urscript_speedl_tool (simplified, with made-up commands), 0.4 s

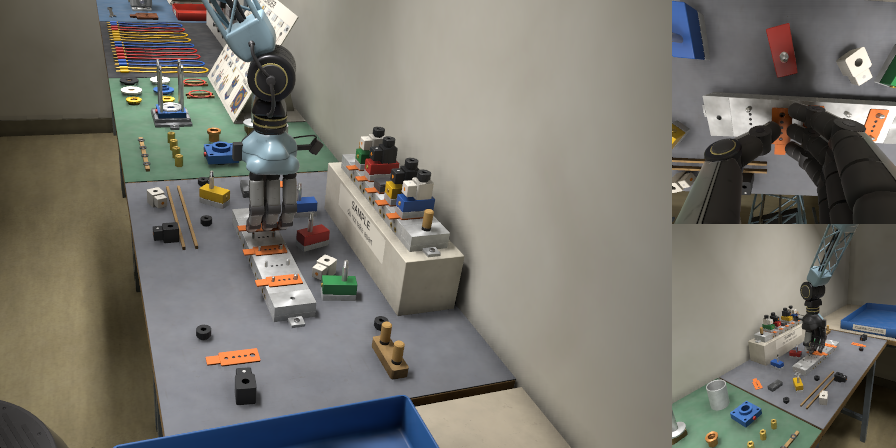R -80 605 1134, 0 100 0, 33 0 -95, 7, tips 0 -16 176, 30 14 178, 0 14 178, -30 13 179. Camera 681, 4 47 88, 100 -9 0

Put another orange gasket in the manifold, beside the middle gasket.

speedl(in_tool([-0.002, -0.002, 0.018, 0.02, 0.00, 0.00]), a=5)
rq_move(255)
set_thumb([0.000, 0.000, 0.000])
set_index([0.000, 0.000, 0.000])
set_middle([0.000, 0.000, 0.000])
set_ring([0.000, 0.000, 0.000])
